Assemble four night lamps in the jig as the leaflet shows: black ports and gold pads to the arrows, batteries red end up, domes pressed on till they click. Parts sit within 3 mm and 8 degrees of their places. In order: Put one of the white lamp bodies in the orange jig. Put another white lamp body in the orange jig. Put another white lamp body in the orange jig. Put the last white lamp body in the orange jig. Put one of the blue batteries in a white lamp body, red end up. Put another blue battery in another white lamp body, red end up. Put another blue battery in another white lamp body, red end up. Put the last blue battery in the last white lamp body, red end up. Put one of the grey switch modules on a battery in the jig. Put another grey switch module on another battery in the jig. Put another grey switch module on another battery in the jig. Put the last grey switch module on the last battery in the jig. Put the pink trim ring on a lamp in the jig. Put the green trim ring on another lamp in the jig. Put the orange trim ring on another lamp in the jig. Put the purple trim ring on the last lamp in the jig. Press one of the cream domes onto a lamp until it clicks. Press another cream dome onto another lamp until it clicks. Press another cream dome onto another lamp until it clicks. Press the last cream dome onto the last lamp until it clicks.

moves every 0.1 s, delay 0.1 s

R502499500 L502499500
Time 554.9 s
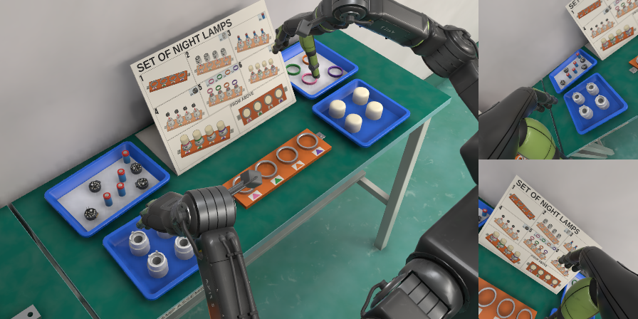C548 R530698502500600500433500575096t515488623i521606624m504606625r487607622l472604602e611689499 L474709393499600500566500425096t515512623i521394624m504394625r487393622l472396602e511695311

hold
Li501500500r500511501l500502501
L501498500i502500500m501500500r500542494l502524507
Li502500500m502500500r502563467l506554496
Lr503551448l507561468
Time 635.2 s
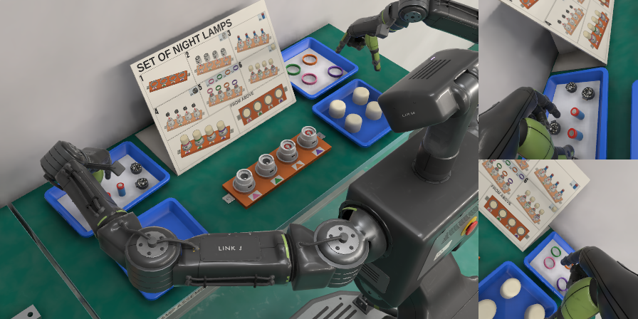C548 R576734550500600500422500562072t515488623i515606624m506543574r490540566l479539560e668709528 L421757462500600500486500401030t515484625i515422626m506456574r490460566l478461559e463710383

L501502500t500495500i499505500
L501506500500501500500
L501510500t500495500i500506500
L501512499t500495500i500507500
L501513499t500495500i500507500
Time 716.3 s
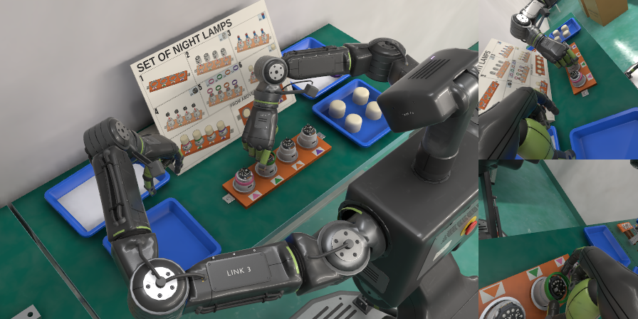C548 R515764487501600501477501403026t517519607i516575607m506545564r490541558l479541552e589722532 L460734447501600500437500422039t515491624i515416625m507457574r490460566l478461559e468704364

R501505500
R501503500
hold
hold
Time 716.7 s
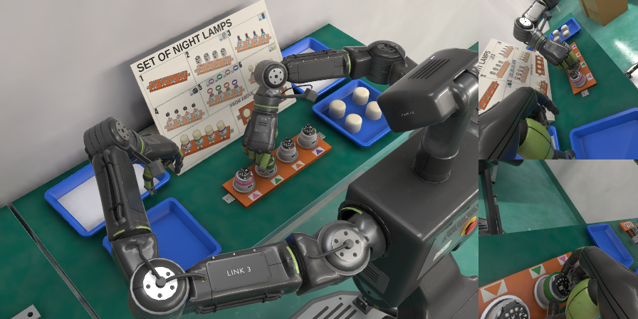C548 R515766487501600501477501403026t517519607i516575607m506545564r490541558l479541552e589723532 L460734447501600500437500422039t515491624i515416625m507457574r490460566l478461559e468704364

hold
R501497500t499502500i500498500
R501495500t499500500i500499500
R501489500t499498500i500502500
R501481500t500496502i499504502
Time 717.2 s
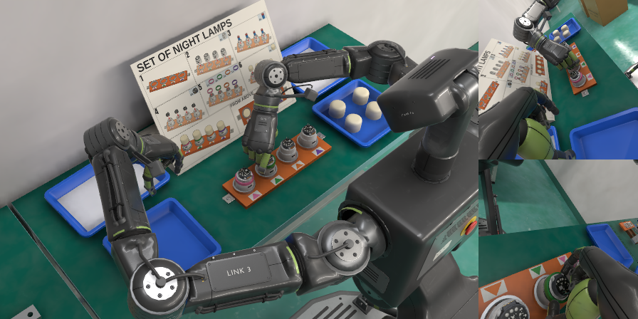C548 R515765487501600501477501403027t516518607i516575608m506545564r490541558l479541552e589723532 L460734447501600500437500422039t515491624i515416625m507457574r490460566l478461559e468704364

R502469500t499493507i499510510m500499502r500500502l500500502e497482500
R504462503500501500500t500489515i499513518m500499505r500500503l500500503e501477502
R511467518500506500500t500489515i500508514m500499507r500500504l500499503
R520479533500512500500i501503506m500500506r500500504l500500503
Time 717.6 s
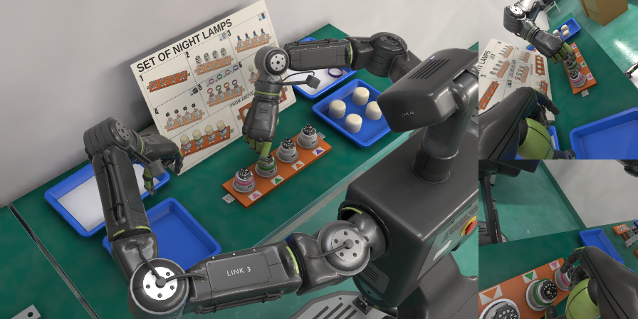C548 R516752489501600501475501403043t516509619i515590623m506544568r490541560l478541555e591715534 L460734447501600500437500422039t515491624i515416625m507457574r490460566l478461559e468704364

R526491542500517500500t501497503i500501501m500500505l500500502
R527499545500519500500t501498501r500500502l500500502e545498514
R527503545500520500500r500500502
R526503543500520500500t498499500
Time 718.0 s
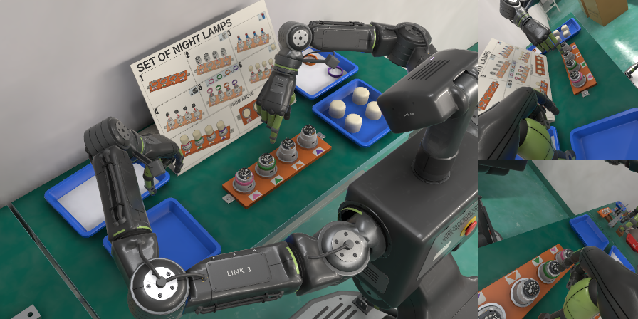C548 R527749507501600501451501413050t517503625i515591626m506543574r490541564l478540557e611714540 L460734447501600500437500422039t515491624i515416625m507457574r490460566l478461559e467704364

R526503544500520500500l500500501
R525504545500520500500r500499501
R524505546500520500500l501499501e536500500
R521504546501519500500e531498499
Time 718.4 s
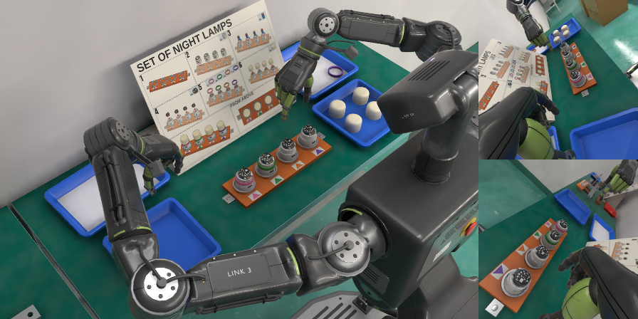C548 R538751526501600500427501431050t515503625i515591626m506543574r490541565l478540558e628716541 L460734447501600500437500422039t515491624i515416625m507457574r490460566l478461559e468704364

R519504548501519500500e526499498
R518505548500520500500
R516504548500520500500l500500501
R513504548501519500500
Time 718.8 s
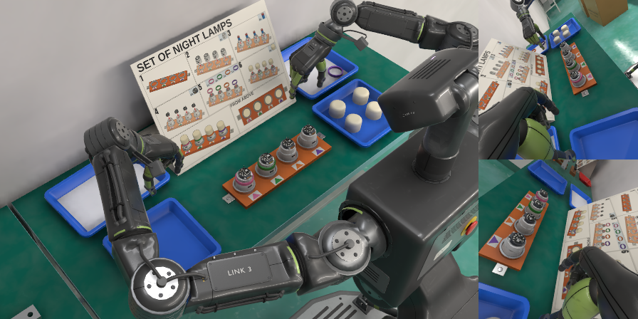C548 R546753547501600500410501456050t515503625i515591626m506543574r490540566l479539559e637716540 L460734447501600500437500422039t515491624i515416625m507457574r490460566l478461559e467704364

R511504550501520500500
R509504550501520500500
R507504550501520500500
R505504550501520501500e492497502
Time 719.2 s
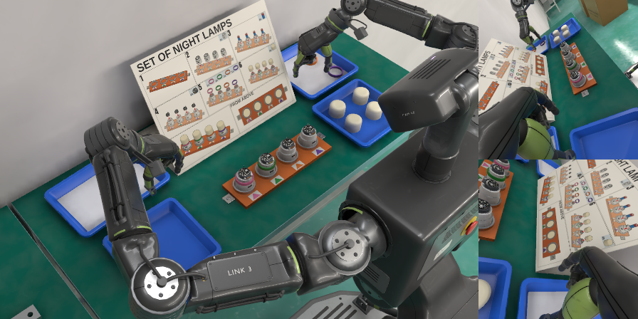C548 R550756569501600500401501484050t515503625i515591626m506543574r490540566l479539560e637717540 L460734447501600500437500422039t515491624i515416625m507457574r490460566l478461559e467704364

R504505550501520501500
R503506549501519501500
R503510544501517500500
R502511538501513500500
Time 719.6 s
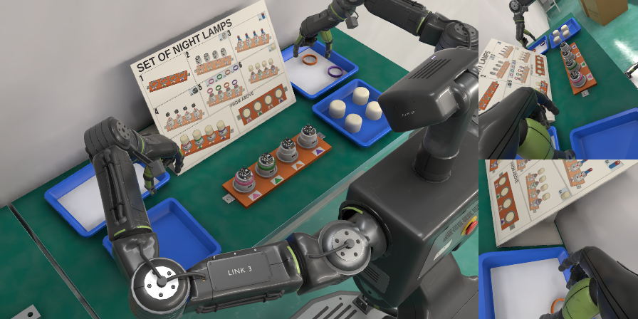C548 R552759590500600500401500513050t515503625i515591626m506543574r490540566l479539560e631717541 L460734447501600500437500422039t515491624i515416625m507457574r490460566l478461559e468704364

R501512525501507500500
R500511513
R500507505
hold
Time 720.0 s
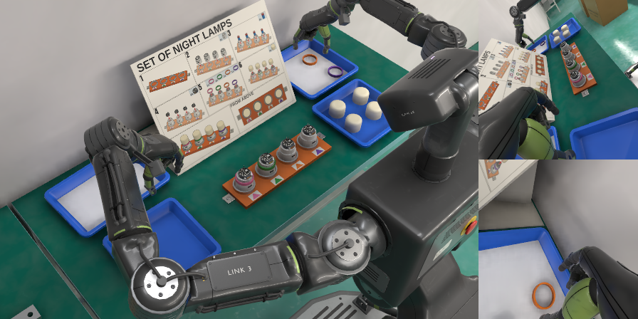C548 R552764600500600500402500522050t515503625i515591626m506543574r490540566l479539560e625719541 L460734447501600500437500422039t515491624i515416625m507457574r490460566l478461559e468704364

hold
hold
R502504499500501500500t500501499i500497497
R502509499t500503496i500496495
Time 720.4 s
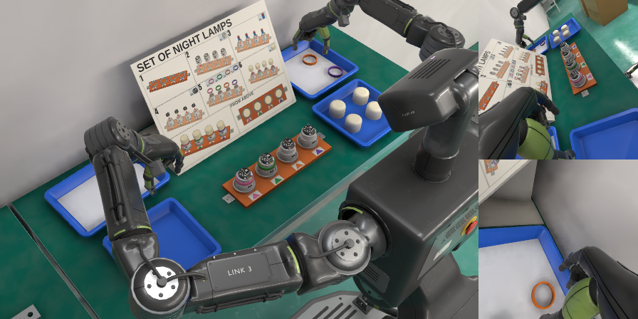C548 R552765600500600500403500522049t515503625i515590625m506543574r490540566l479539560e626719541 L460734447501600500437500422039t515491624i515416625m507457574r490460566l478461559e468704364

R502514499t500504494i500495492
R501517499t500504493i500496493
R501518499t500504493i500496492
R501516499t500506491i500496493
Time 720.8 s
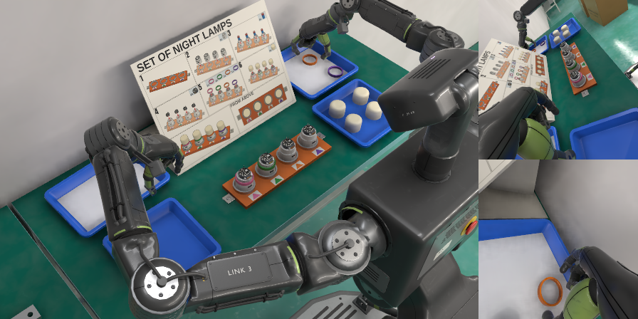C548 R553772600500600500403500523040t515509617i515583615m506543574r490540566l479539560e626723541 L460734447501600500437500422039t515491624i515416625m507457574r490460566l478461559e468704364

R501512499t501506491i501496492
R501508499t501505493i501495495
Rt501505496i501495497
R500502499t501505498i501495499
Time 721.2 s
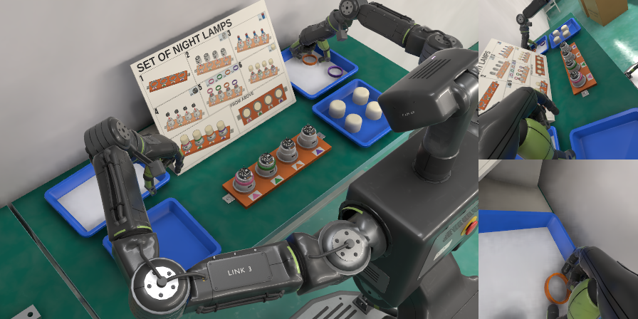C548 R553776600500600500403500523030t516516607i516577608m506543574r490540566l479539560e626724540 L460734447501600500437500422039t515491624i515416625m507457574r490460566l478461559e468704364

Rt501504499i501495500
R501498499t500504500i500498501
R501491499t500502500i500499500l500500499
R501482498t500504499i500497499m500500497r500500497l500500497e501490502
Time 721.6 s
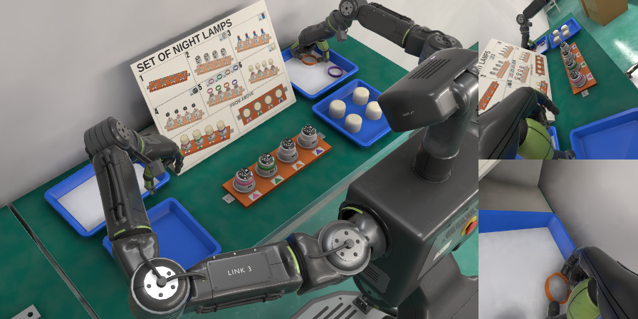C548 R553775600500600500403500523026t516518607i516575608m506543574r490540566l479539560e626724540 L460734447501600500437500422039t515491624i515416625m507457574r490460566l478461559e468704364

R500470492500495500500l501500497e504483501
R500464482500488500500t500504499i500495499m500500497r500500497
R498467468500483500500m500500497r500500497l501501498
R498476457499480500500m500500497l500500498
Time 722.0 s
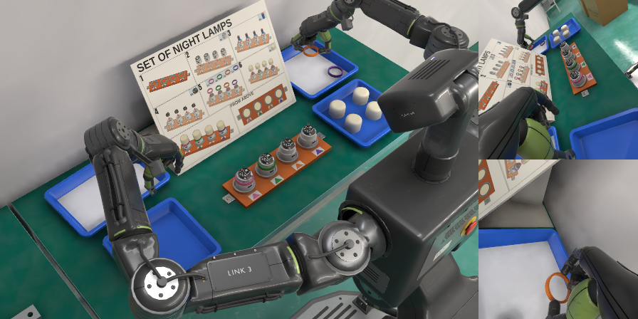C548 R552762592500600501400500508025t516519606i516575608m506544570r490540562l479540556e630718541 L460734447501600500437500422039t515491624i515416625m507457574r490460566l478461559e468704364

R498485451499478500500i501496499m500500497r500500497l500500498
R497491449499477500500m500500497l500500498
R496494447499477500500
R496496447499477500500m500501498r500501498l500501498
